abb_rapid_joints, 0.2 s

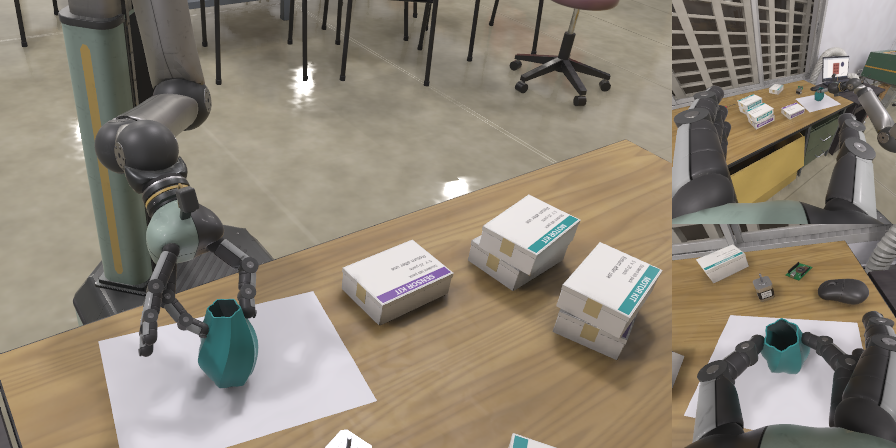R joints 10 -3 81 111 -43 -51 98, 370 -711 96, 62 -61 -49, -71 -71 -2, 41, tips 0 -31 145, 23 89 139, 0 27 146, -23 89 139. L joints 31 32 -10 114 -65 13 146, 528 27 368, 19 -98 -7, -98 -18 -5, 126, tips 0 76 145, 23 -74 147, 0 -74 147, -23 -74 147. Torso joints 695. Camera 577 -1246 646, -12 80 -59, 98 20 7
T_ROB_R: MoveAbsJ [9.8,-2.7,81.0,111.1,-42.6,-51.2,97.5], vmax, fine, tool0;
T_ROB_R: g_MoveTo 40.6;
T_ROB_R: Set_thumb [0.0,-31.1,144.7];
T_ROB_R: Set_index [23.0,89.0,138.8];
T_ROB_R: Set_middle [0.0,27.2,146.4];
T_ROB_R: Set_ring [-23.0,89.0,138.8];
T_ROB_L: MoveAbsJ [31.4,31.7,-10.2,114.2,-64.8,13.3,145.9], vmax, fine, tool0;
T_ROB_L: g_MoveTo 126.1;
T_ROB_L: Set_thumb [0.0,75.8,144.9];
T_ROB_L: Set_index [23.0,-74.1,146.5];
T_ROB_L: Set_middle [0.0,-74.1,146.5];
T_ROB_L: Set_ring [-23.0,-74.1,146.5];
Set_torso [694.9];

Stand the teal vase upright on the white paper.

T_ROB_R: MoveAbsJ [10.1,-1.5,81.0,110.5,-44.3,-53.8,99.0], vmax, fine, tool0;
T_ROB_R: g_MoveTo 25.7;
T_ROB_R: Set_thumb [0.0,-27.9,144.1];
T_ROB_R: Set_index [23.0,89.1,138.7];
T_ROB_R: Set_middle [0.0,23.4,144.8];
T_ROB_R: Set_ring [-23.0,89.1,138.7];
